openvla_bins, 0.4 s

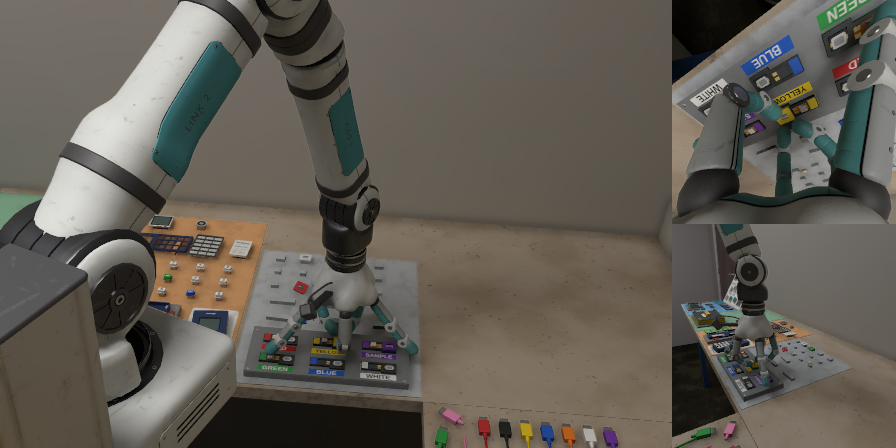R 7 184 1215, -5 85 52, -6 -53 85, 19, tips 0 -17 133, 110 -36 132, 10 15 133, -10 14 133, -109 -35 133. Base. Camera 822, 4 -85 -53

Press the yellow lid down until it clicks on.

129 129 128 128 128 128 17 128 130 127 129 128 127 128 127 128 129 126 127 127 128 127 128 128 128
